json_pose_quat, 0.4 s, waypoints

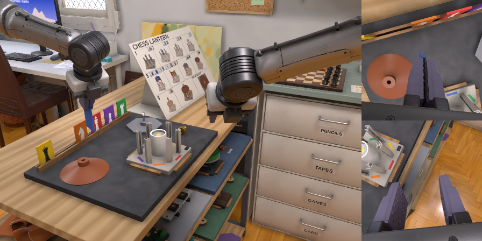R 302 -69 208, 50 46 -74, 68 -73 0, 44. L 200 302 179, 10 41 -91, 97 -25 0, 3. Base. Camera -287 -407 513, 71 56 -43, 61 -79 -2
{"right": {"position": [0.302, -0.069, 0.208], "rotation": [0.133, -0.867, -0.340, -0.338], "gripper": 0.044}, "left": {"position": [0.200, 0.302, 0.179], "rotation": [0.134, -0.771, -0.598, -0.171], "gripper": 0.003}, "base": [0.000, 0.000, 0.000]}

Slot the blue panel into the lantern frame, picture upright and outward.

{"left": {"position": [0.219, 0.275, 0.185], "rotation": [0.169, -0.618, -0.756, -0.136], "gripper": 0.000}}
